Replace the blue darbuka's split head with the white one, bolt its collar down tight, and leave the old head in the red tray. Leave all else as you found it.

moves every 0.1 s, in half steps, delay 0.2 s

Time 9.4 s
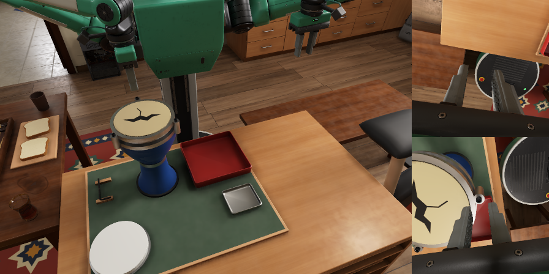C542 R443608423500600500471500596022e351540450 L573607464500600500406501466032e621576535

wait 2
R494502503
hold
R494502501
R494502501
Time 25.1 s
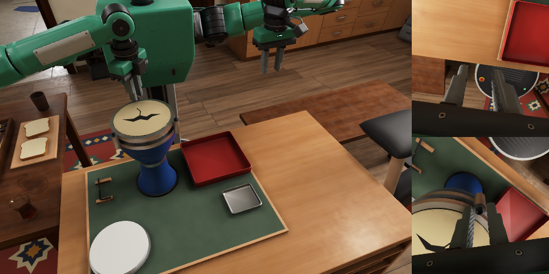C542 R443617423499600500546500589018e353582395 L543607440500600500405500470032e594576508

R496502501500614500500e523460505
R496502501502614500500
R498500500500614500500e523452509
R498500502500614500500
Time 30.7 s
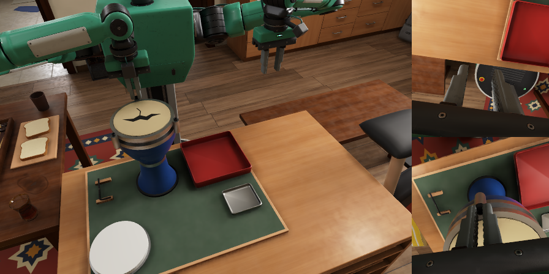C542 R443617423500600500594500534008e350574398 L543607440501600500404501470032e594576508

R496502503500404500500
R496502503500430500510
R496502503500486500500
R496502503500544500500e528472500
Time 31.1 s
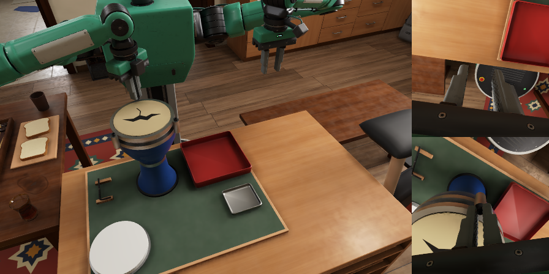C542 R443617423500600500547500588009e352581396 L543607440500600500405501470032e594576508

R498502500500586500500
R498500500502604500500
R496500501502612500500e523460505
R496502501500614500500
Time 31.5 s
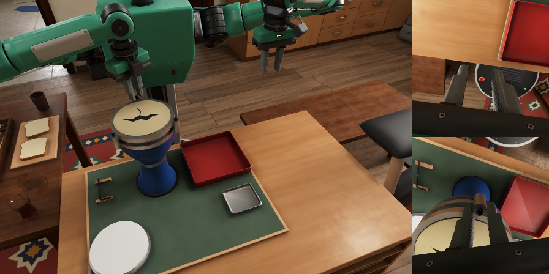C542 R443617423500600500575500566018e352579397 L543607440501600500405501470032e594576508

R496502501500614500500e525452508
R496502503500614500500
R496500501500614500500
R498500500500612500500e528454510
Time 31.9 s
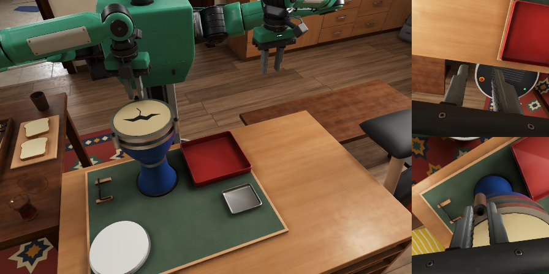C542 R443617423500600500599500489018e350572399 L543607440501600500405501470032e594576508

R498500500500612500500
R496500501500614500500
R496502501500614500500e528452514
R496502501500614500500
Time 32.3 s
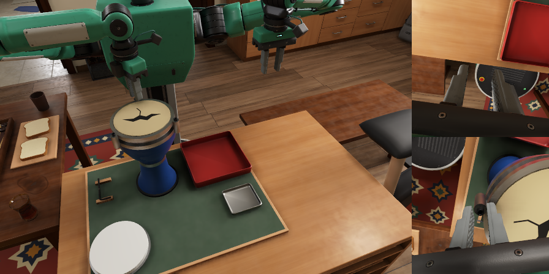C542 R443617423500600500560500420018e349564403 L543607440500600500405501470032e594576508

R496500501500614500500
R496500501500614500500e533448518
R496500501498612500500
R498502502498612500500
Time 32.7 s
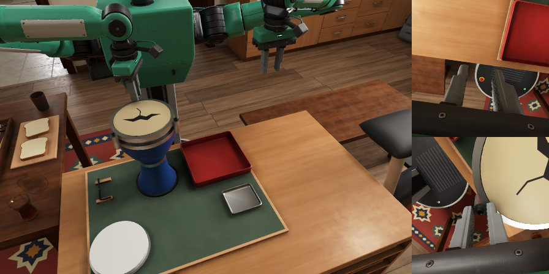C542 R443617423500600500491500400018e348556407 L543607440501600500405501470032e594576508

R498502502500614500500e538446525
R496502501500614500500
R496500501500614500500
R496500501500612500500
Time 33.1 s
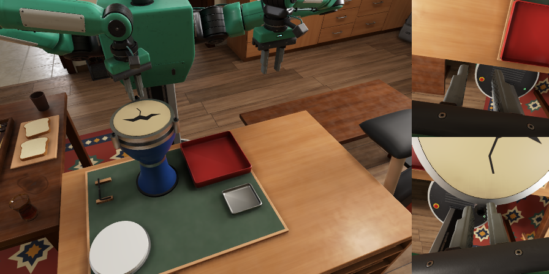C542 R443617423500600500414500448018e348546412 L543607440500600500405501470032e594576508

R496500501500612500500e545442534
R496502501500614500500
R496502501500614500500
R496502501500610500500
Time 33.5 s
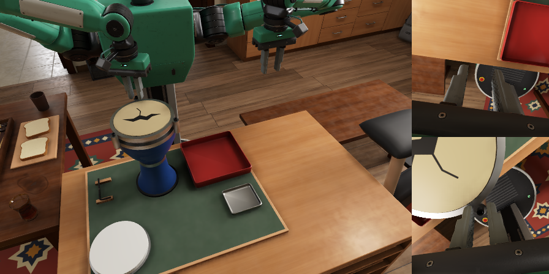C542 R443617423500600500404500528018e350537420 L543607440501600500405501470032e594576508

R496500501500596500500
R496500501500576502500e554456537
R496500501500544500500
R498500500500516500500
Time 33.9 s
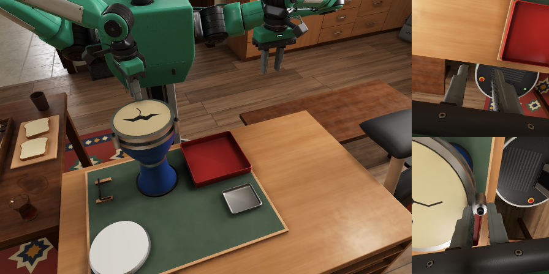C542 R443617423500600500449500586018e353527428 L543607440501600500405501470032e594576508

R496502501
hold
R496502501
hold
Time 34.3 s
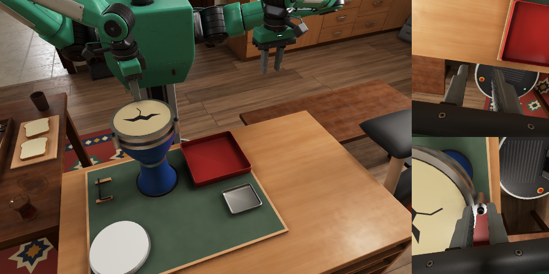C542 R443617423500600500460499592018e355524432 L543607440501600500405501470032e594576508

hold
R496502503
R496504503498486498482
R496502501498458498500
R496500501500426500500
R496500501500402500500
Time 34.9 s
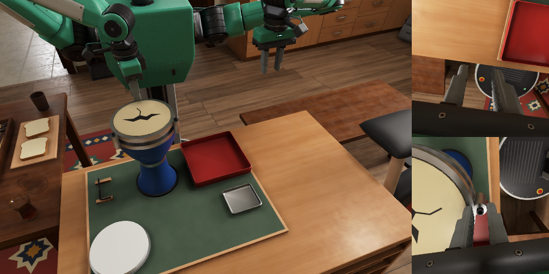C542 R443617423500600500457500590014e354524431 L543607440500600500405501470032e594576508

R496500501500392498500
R496500501500388498500e520540453
R496500501500386500500
R498500502500386500500
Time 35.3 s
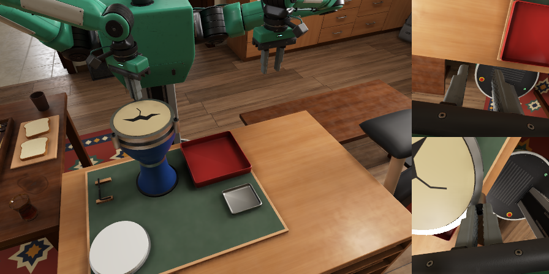C542 R443617423500600500411500546008e350533423 L543607440500600500405501470032e594576508

R498500502500388498500e527538460
R498500502500388498500
R498500502500386498500
R498500502500386498500e532534467
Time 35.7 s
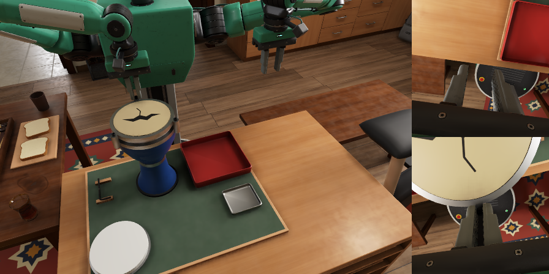C542 R443617423500600500406500465008e348544415 L543607440501600500404501470032e594576508

R498500502500386498500
R498500502500386498500
R498500502500386498500e536530471
R498500502500388498500
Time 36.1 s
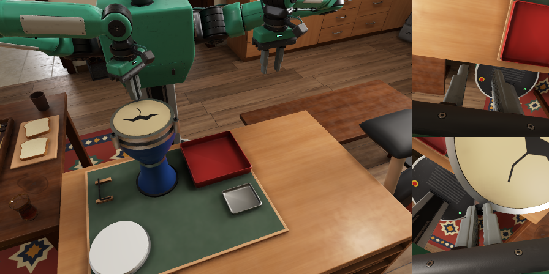C542 R443617423500600500463500407008e348553408 L543607440501600500404501470032e594576508

R498500502500388500500
R496500503500386500500e539532474
R496500503500386500500
R496500503500386500500e539526478
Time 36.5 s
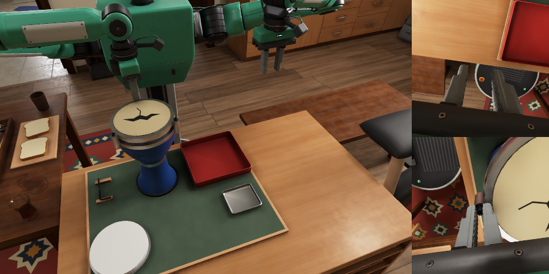C542 R443617423500600500543500410008e348562403 L543607440501600500405501470032e594576508

R496500503502386500500
R496500503502386500500e542524480
R496500503500386500500
R496500503500388500500
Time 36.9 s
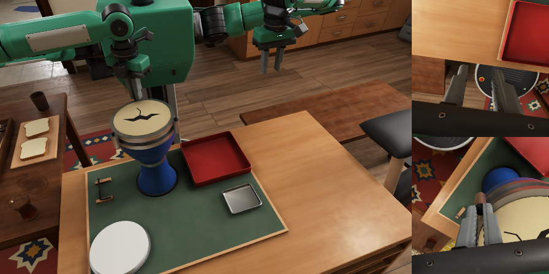C542 R443617423499600500596501471008e350570400 L543607440500600500405501470032e594576508

R496500503500388500500e546526481
R496500503500386500500
R496500503500394500500
R496500503500412500500e542518486
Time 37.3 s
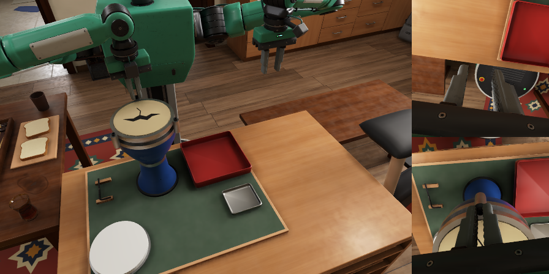C542 R443617423499600500586501551008e351577397 L543607440500600500405501470032e594576508

R496500503500456500510
R496500503500516500509
R496500501500566500500
R496502501500596500500e523462503
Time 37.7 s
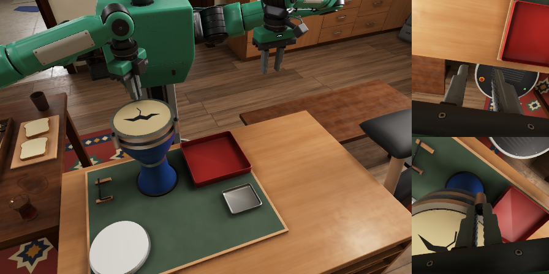C542 R443617423499600500543501590016e353582395 L543607440500600500405501470032e594576508

R496502501502610500500
R496500501502614500500
R498500500500614500500e523454507
R498502500500614500500
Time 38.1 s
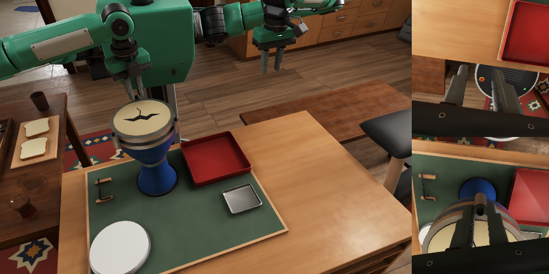C542 R443617423499600500587501549017e351577397 L543607440500600500405501470032e594576508

R496500503500614500500
R496500503500612500500e526454510
R496500501500612500500
R496502501500614500500
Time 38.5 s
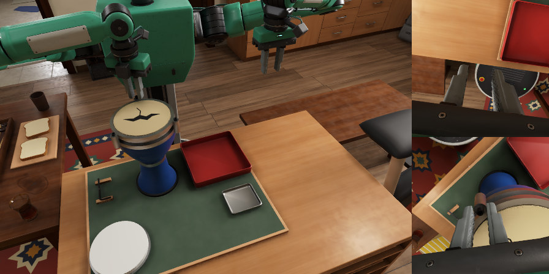C542 R443617423499600501595501468017e350570400 L543607440501600500405501470032e594576508

R496502501500614500500e528452512
R496502501500614500500
R498500500500614500500
R498500500500612500500e531448518
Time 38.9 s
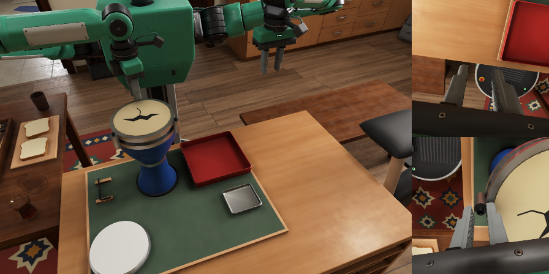C542 R443617423499600501550501413017e348561404 L543607440500600500405501470032e594576508

R496500501500612500500
R496500501500614500500
R496502501500614500500e538446523
R496502501498614500500
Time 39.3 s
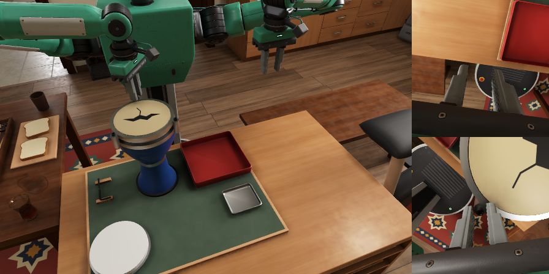C542 R443616423500600501460501408017e347553409 L543607440500600500405501470032e594576508

R496502503500614500500
R498500502500612500500
R496500501500612500500e545442534
R496500499500614500500
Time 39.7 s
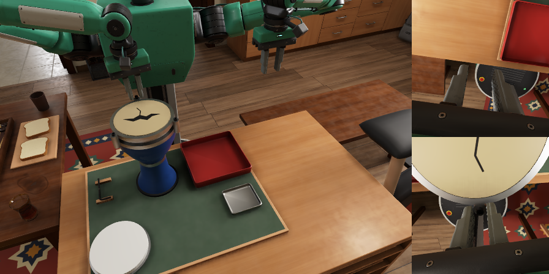C542 R443617423501600500405501468017e348543415 L543607440501600500405501470032e594576508

R496502501500614500500
R496502501500614500500
R496502501500604500500e557444542
R498500500500588500500
